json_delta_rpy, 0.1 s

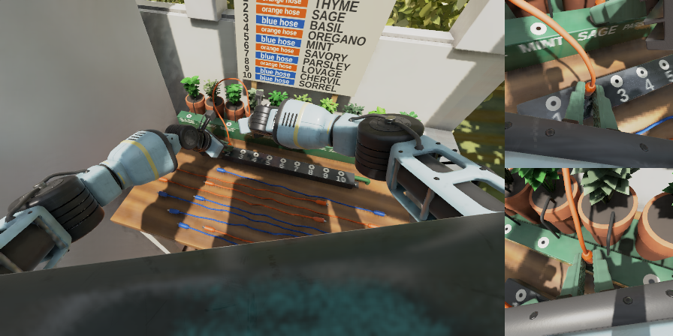R 702 -77 80, 70 10 -70, 15 -99 0, 13. L 636 13 50, 41 -57 -71, -81 -58 0, 13. Base. Camera 104 -9 621, 59 -7 -80, -12 -99 0

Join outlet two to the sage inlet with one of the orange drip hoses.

{"right": {"position": {"x": 0.1, "y": -0.8, "z": 0.1}, "rotation": {"roll": -0.1, "pitch": 0.0, "yaw": -0.1}, "grip": 0.24}, "left": {"grip": 0.24}}
